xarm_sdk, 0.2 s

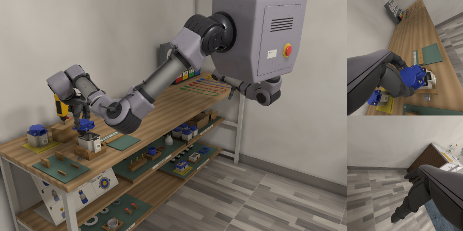R 392 -467 872, 4 -3 -100, -50 -87 0, 96, tips 15 -12 123, 26 105 124, 5 106 125, -16 106 122, -40 102 103. L 502 437 936, 1 0 -100, -64 77 0, 51, tips 15 -13 124, 23 -79 125, 5 -78 125, -12 -43 56, -28 -40 50. Base. Camera -620 908 1455, 70 -60 -39, -65 -76 1
right.set_servo_cartesian([391.9, -466.6, 871.9, 179.9, -2.8, -29.8])
right.set_gripper_position(850)
right.move_thumb(15.0, -12.1, 123.1)
right.move_index(25.9, 105.4, 124.4)
right.move_middle(5.0, 106.3, 125.3)
right.move_ring(-16.1, 106.2, 121.7)
right.move_little(-39.7, 102.0, 103.2)
left.set_servo_cartesian([502.4, 436.6, 936.0, -179.8, 0.4, -140.6])
left.set_gripper_position(450)
left.move_thumb(15.0, -12.5, 124.4)
left.move_index(23.4, -78.7, 125.3)
left.move_middle(5.0, -78.0, 125.1)
left.move_ring(-11.8, -42.9, 56.1)
left.move_little(-27.7, -40.0, 50.5)
base.move(0.0, 0.0, 0.0)

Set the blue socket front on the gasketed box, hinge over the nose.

right.set_servo_cartesian([391.8, -466.6, 871.9, 180.0, -2.8, -29.8])
left.set_servo_cartesian([502.0, 419.3, 929.9, -179.6, 0.0, -158.6])
left.set_gripper_position(317)
left.move_thumb(16.0, -31.9, 121.6)
left.move_index(22.5, -68.6, 124.1)
left.move_middle(5.0, -65.8, 122.0)
left.move_ring(-11.7, -43.0, 56.1)
left.move_little(-27.5, -40.1, 50.4)
base.move(0.1, 0.0, 0.0)
